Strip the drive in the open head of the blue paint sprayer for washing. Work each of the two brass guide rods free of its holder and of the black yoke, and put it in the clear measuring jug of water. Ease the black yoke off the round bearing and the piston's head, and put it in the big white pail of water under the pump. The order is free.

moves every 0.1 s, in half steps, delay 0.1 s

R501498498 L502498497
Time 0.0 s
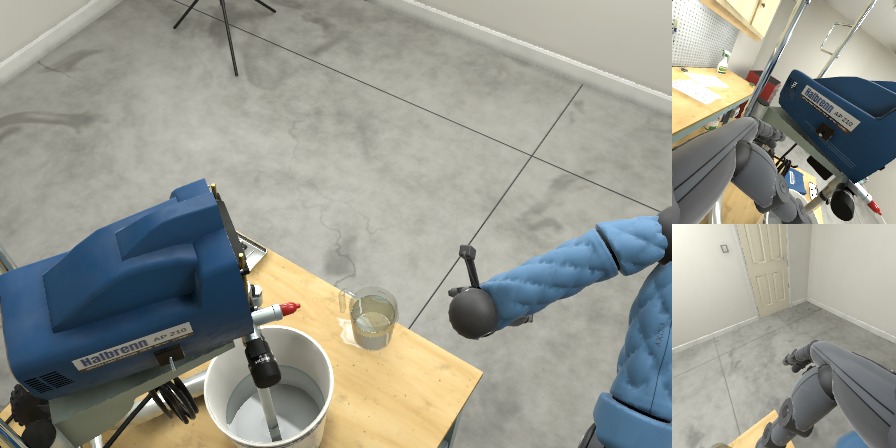C552 R556757414479579558598520508096t517487622i529606624m506607625r482607621e610690392 L447745336516539591599495484096t517513622i529394624m506393625r482393621e450786240

Rm500498500
Rm500481499r501490501
R502496497m500456486r504458495
Ri500499500m500444464r505437468
Rm500457457r504447448
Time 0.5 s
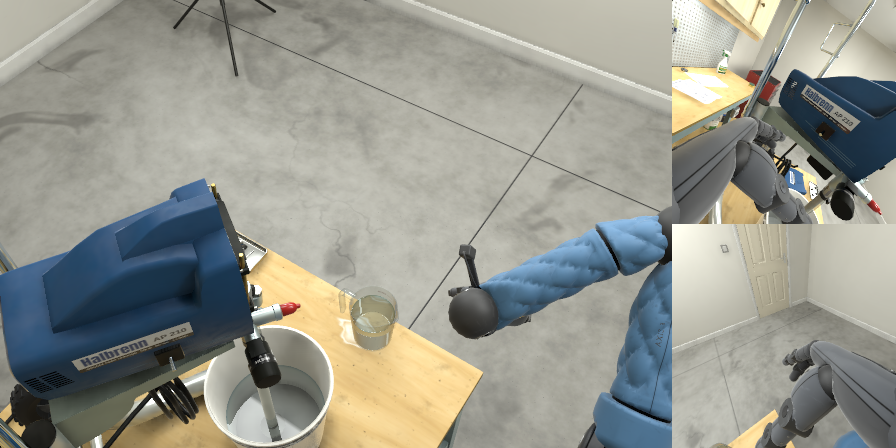C552 R556757414479579558598520508081t517487622i529606624m506564611r486565615e610690392 L447745336516539591599495484096t517513622i529394624m506393625r482393621e450786240

Rm500480468r501475453
Rr500495475
Rm500498493r500500492
Rm500500495r500500497
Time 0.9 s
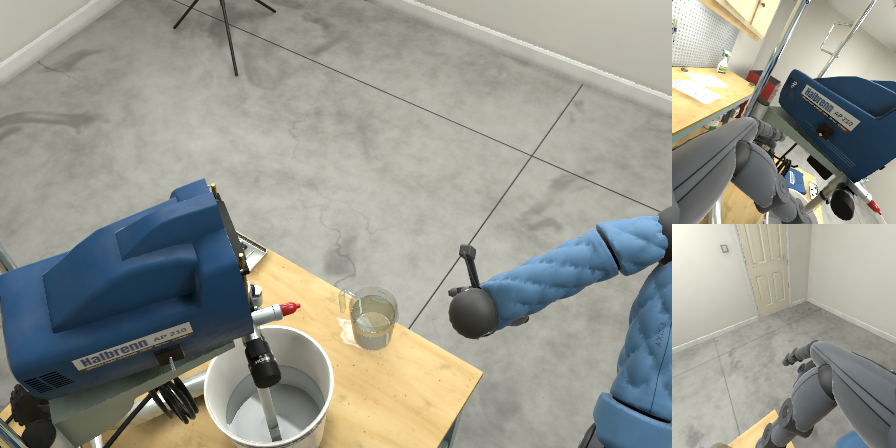C552 R556757414479579558598520508071t517487622i529605624m506544579r487540568e610690392 L447745336516539591599495484096t517513622i529394624m506393625r482393621e450786240

R499504497 L499502497e508516510
R499518497e490508496 L498518499e522544528
R500534500e490520494 L500536500e531568538
R500544500e490530496 L500548500e535578538
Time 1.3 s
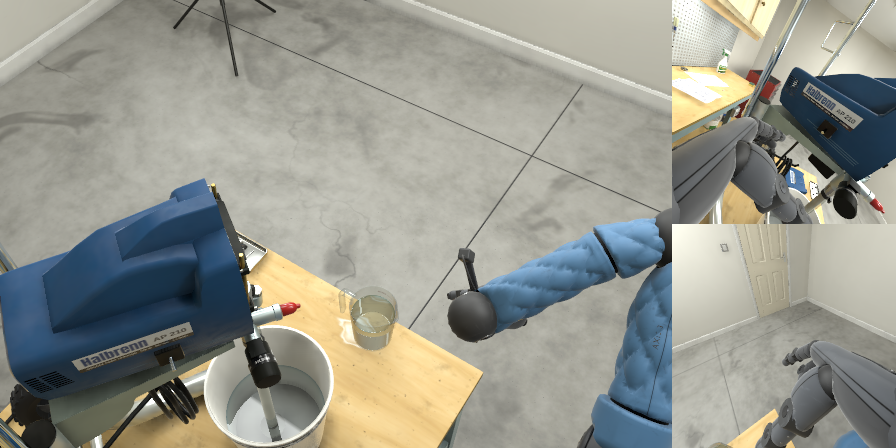C552 R556762414479579558598520508071t517487622i529605624m506544575r487540567e609692392 L446750336516539591599495484096t517513622i529394623m506393625r482393621e454795245

R501548498e490536501 L501550498e534578536
R502542497e492538502 L502542497e527566533
R502536497500500500500e494538501 L502536497e520558532
R502534497e497536501 L502534497e520554536
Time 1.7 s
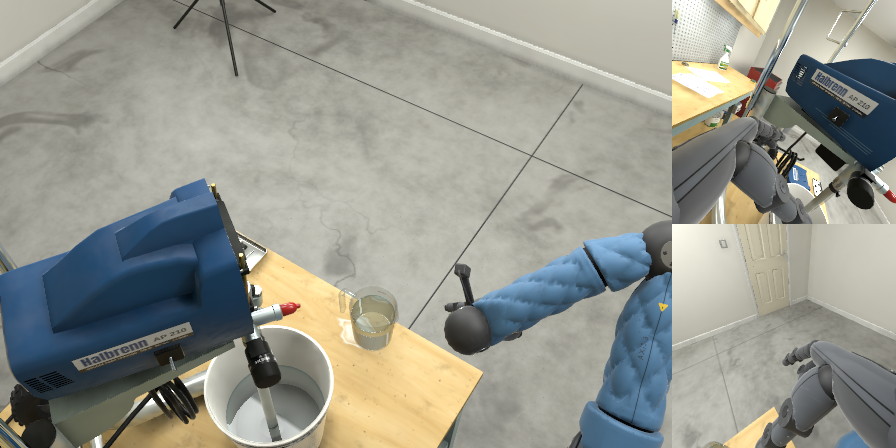C552 R556772414479579558598520508071t517487622i529605624m506544575r487540567e608700392 L446760336516539591599495484096t517513622i529394623m506393625r482393621e460810252

R502528497e501536498 L502528497e518550542
R503512495e503526495 L502512497e519536545
Le514514530
hold
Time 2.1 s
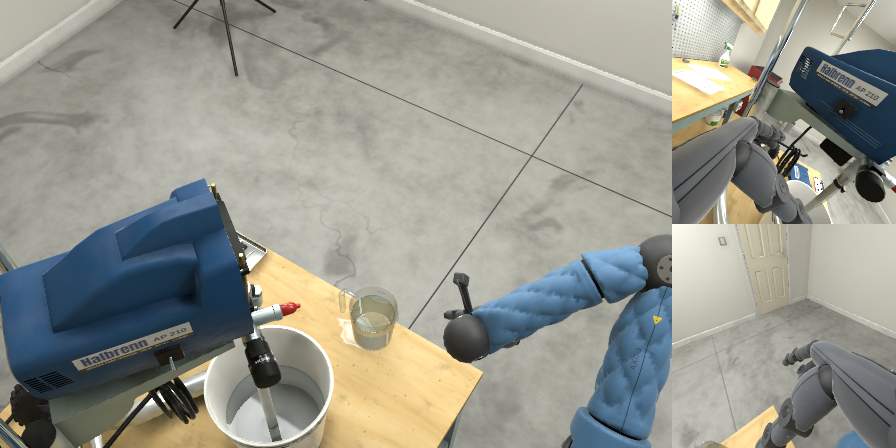C552 R556776414479579558598520508071t517487622i529605624m506544575r487540567e609706391 L446764336516539591599495484096t517513622i529394623m506393625r482393621e464818260

hold
hold
R479482496497486508500t500501500i500497501
R459464493496474514500t500506502i499488502
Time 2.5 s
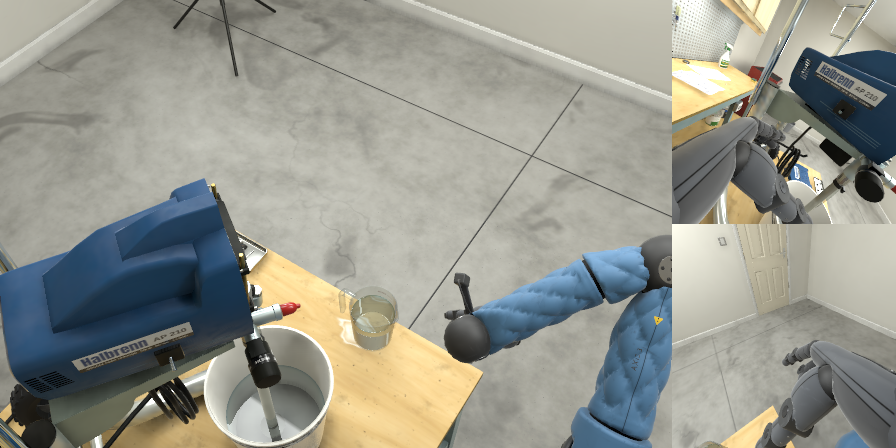C552 R554775414475579556597522512071t517487622i529605624m506544575r487540567e610706391 L446764336516539591599495484096t517513622i529394623m506393625r482393621e464818260

R453456492495468516500t500512502i498484499
R451458491494468517500t500514501i499487497
R450458493496468518500t500511499i499490491
R450458493496468518500t500508495i499489486
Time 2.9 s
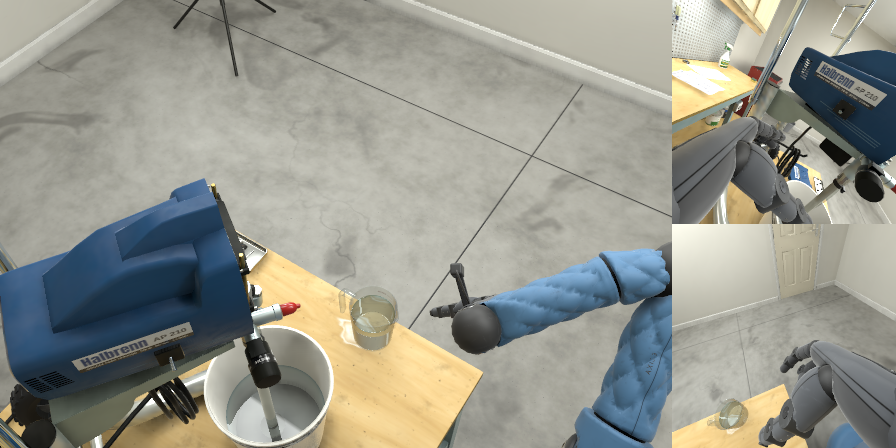C552 R542766413453576544588535533047t517502624i527587621m506544575r487540567e616709390 L447764336516539591599495484096t517513622i529394623m506393625r482393621e464818260

R450458493495468516500t500510487i499489488
R450458493495468516500t500511485i499489492
R454460495497466517500t500510488i499490498
R459462498498466515500t500511494i499489499
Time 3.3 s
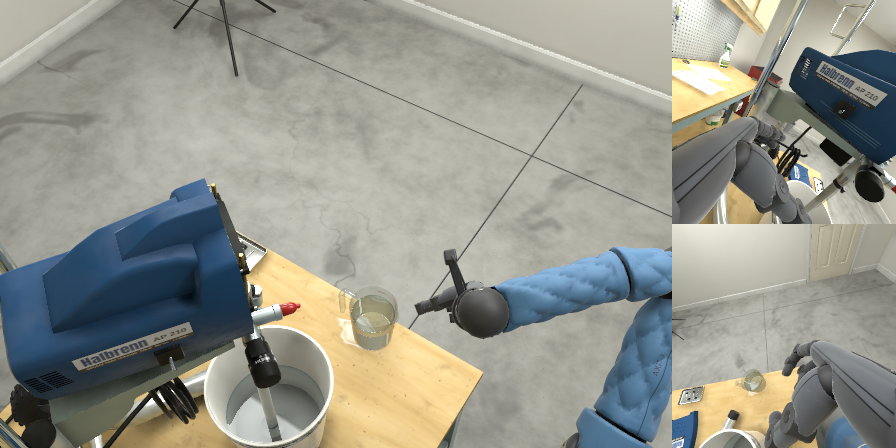C552 R531757411435571528572546551027t517514609i526572609m506544575r487540567e619713392 L446764336516539591599495484096t517513622i529394623m506393625r482393621e464818260

R472466506503468514500t500511498i499493500
R486472515511470512500t500512500i499495500
R496476521515470510500i500497500
R503478525516470508500t500503500i500499500
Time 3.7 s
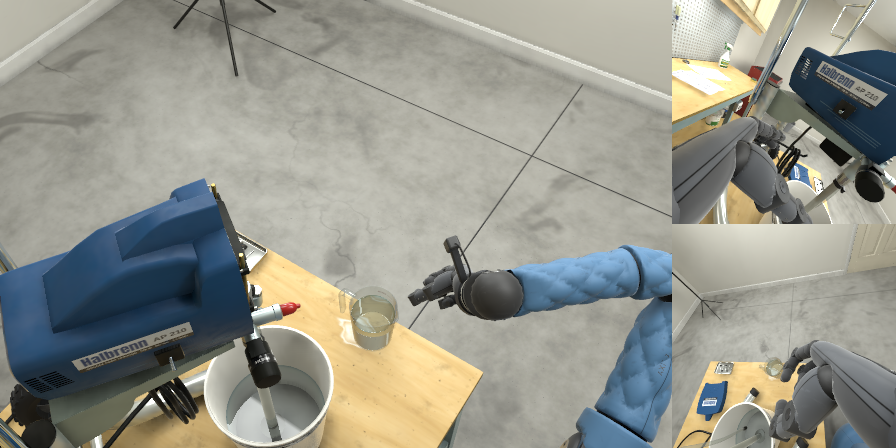C552 R526751414424564515554548570010t517527608i526564609m506544575r487540567e624723395 L447764336516539591599495484096t517513622i529394623m506393625r482393621e464818260

R506478528519470507500t501499499i500494498m500500499r500500499
R505480529521470508500t500497500i500499500m500499500r500500499
R505480526519470507500t500502500r500500501
R503478525519470507500t500507498i499495498m500500499r500500499
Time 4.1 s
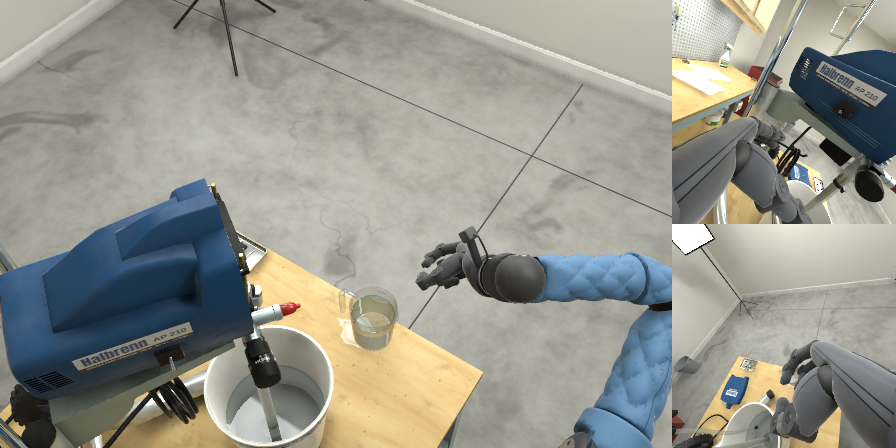C552 R527747421419558505533539586009t518527608i525562608m506543575r487540566e626745402 L447764336516539591599495484096t517513622i529394623m506393625r482393621e464818260

R503478525519470507500t500501500i500501501m500501500r500500501
R502480527519470507500t500502499i500498499r500500499
R502480527519470507500t499499501i500504501m500500501r500500501
R505480526519470507500t500500501i500502501
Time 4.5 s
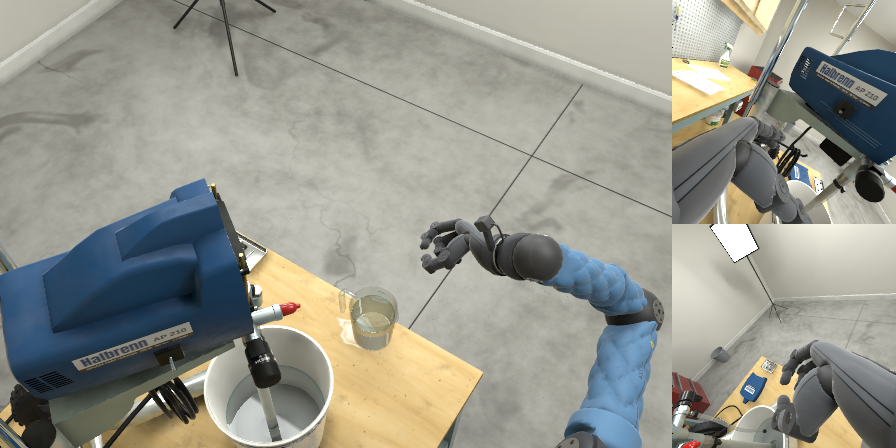C552 R527742427416554493510528596005t517530607i525560608m506544575r487540566e617768407 L446764336516539591599495484096t517513622i529394623m506393625r482393621e464818260

R505478526519470507500i500502501
R503478525519470507500
R497476524519472507500
R486474519515474510500
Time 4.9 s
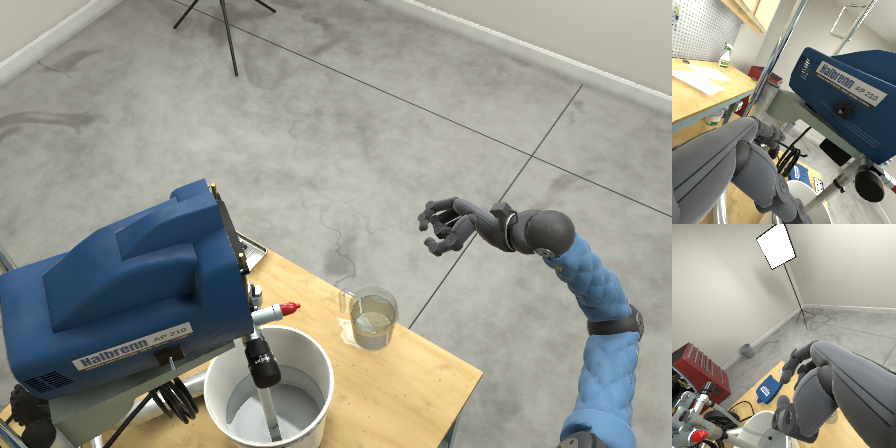C552 R528738433416551481487514598007t517530608i525562609m506544575r487540567e614776407 L447764336516539591599495484096t517513622i529394623m506393625r482393621e464818260

R460470508509478513500
R436466497503482514500
R425464491499488513500
R426468489494492513500e465468518 L500496496
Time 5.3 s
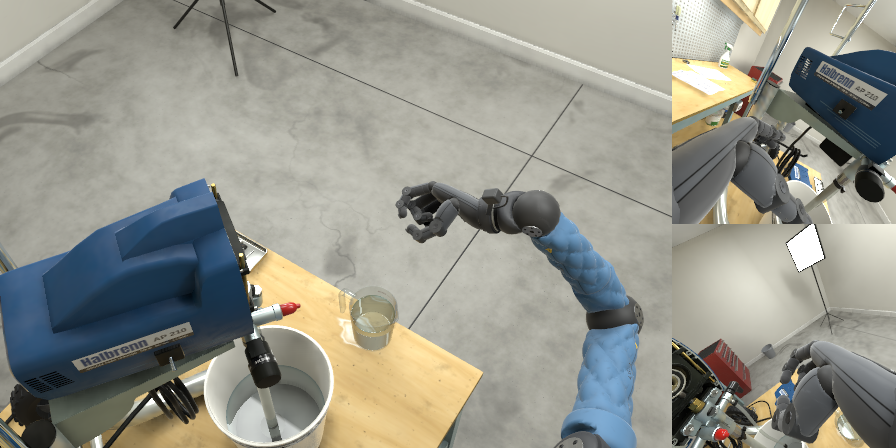C552 R517732434416545472473509596007t517530608i525562609m506544575r487540567e613771409 L446764336516539591599495484096t517513622i529394623m506393625r482393621e464818260

R423468487493492515500
R410464486492490516500
R404458485492490516500
R401458481492490516500
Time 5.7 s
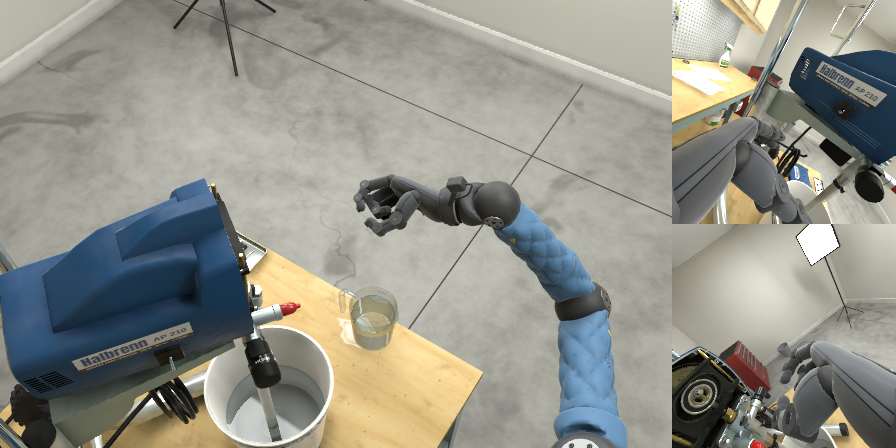C552 R496724432414533462463511592007t517530608i525562609m506544575r487540567e593768414 L446764336516539591599495484096t517513622i529394623m506393625r482393621e464818260

R403460482494490517500
R405460483494490517500 L502498497
R404460485492490516500
R402460484492490516500
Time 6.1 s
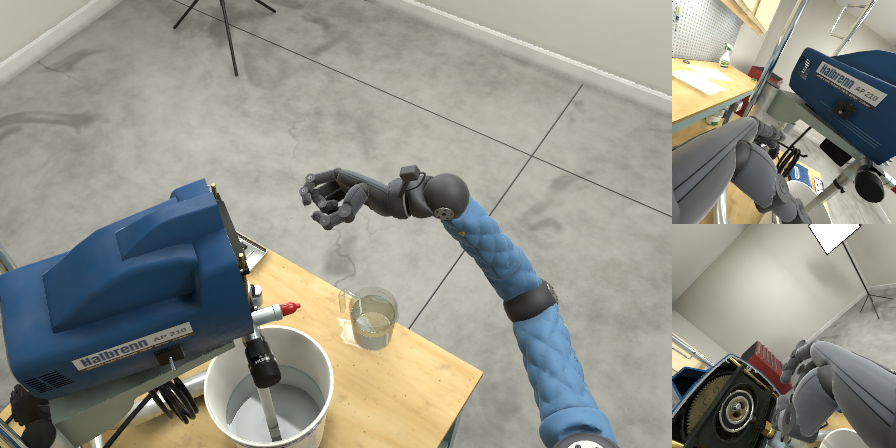C552 R478716429414522454455511589007t517530608i525562609m506544575r487540567e577767415 L447764336516539591599495484096t517513622i529394623m506393625r482393621e464818260

R420468485494492513500
R461482490497496508500
R495492497
hold
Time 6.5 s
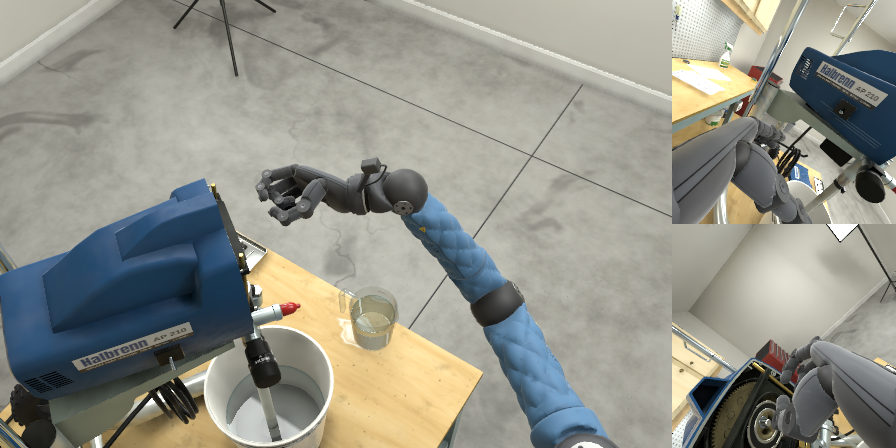C552 R464711427415514449450510586007t517530608i525562609m506544575r487540567e562765413 L446764336516539591599495484096t517513622i529394623m506393625r482393621e464818260

hold
hold
hold
R501496494
R503494495
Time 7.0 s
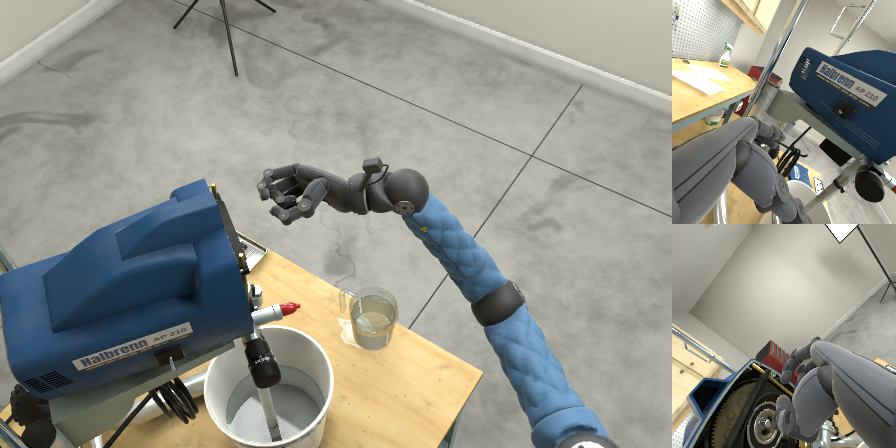C552 R464711427415514449450510586007t517530608i525562609m506544575r487540567e562765413 L447764336516539591599495484096t517513622i529394623m506393625r482393621e464818260

hold
hold
hold
R479484503489508503500
R459472512481516504500
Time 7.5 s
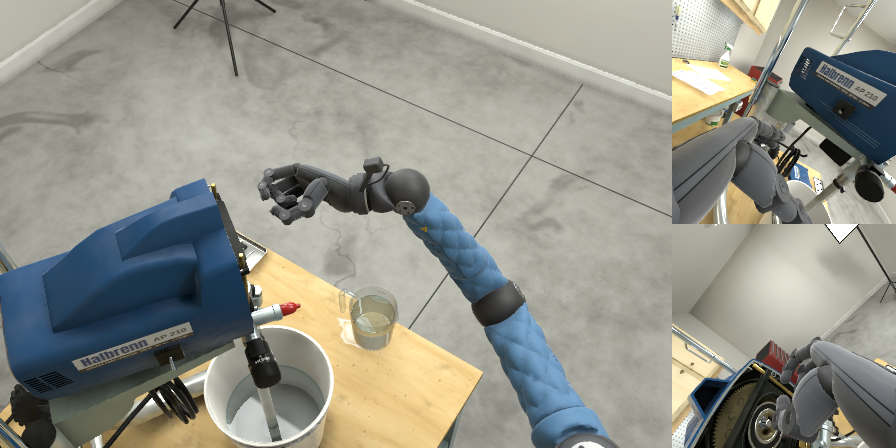C552 R464711427415514449450510586007t517530608i525562609m506544575r487540567e562765413 L447764336516539591599495484096t517513622i529394623m506393625r482393621e464818260

R449470513478520505500
R450470511478520505500
R455474507482516506500
R458482500488510504500
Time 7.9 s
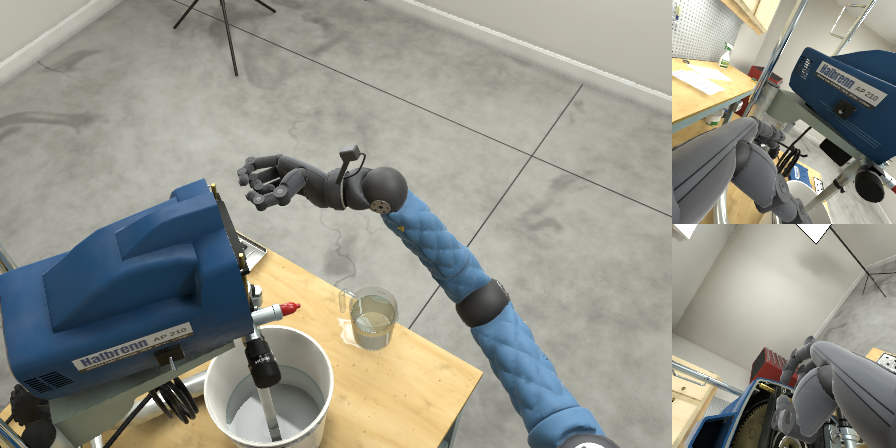C552 R453704431408503460462524589007t517530608i525562609m506544575r487540567e551758410 L446764336516539591599495484096t517513622i529394623m506393625r482393621e464818260

R465490492493506500500
R471494486
R478496486
R485496490
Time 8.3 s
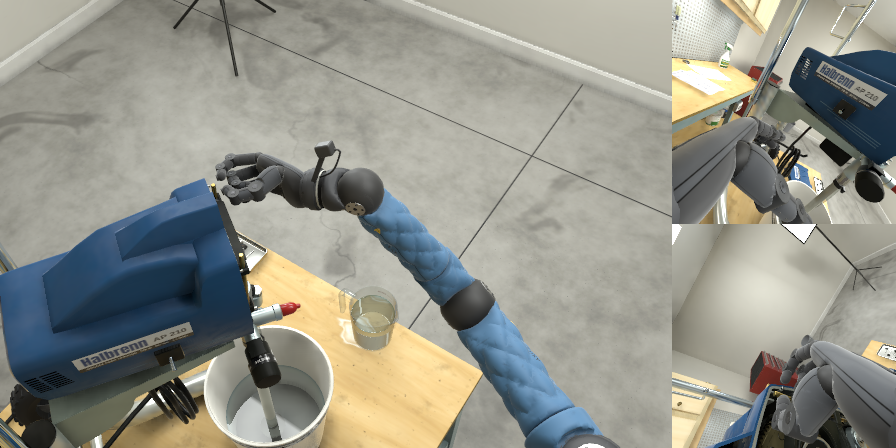C552 R446702430407500463465528589007t517530608i525562609m506544575r487540567e547756407 L446764336516539591599495484096t517513622i529394623m506393625r482393621e464818260

R493496493e485502490
hold
hold
Rt500504500i500497500
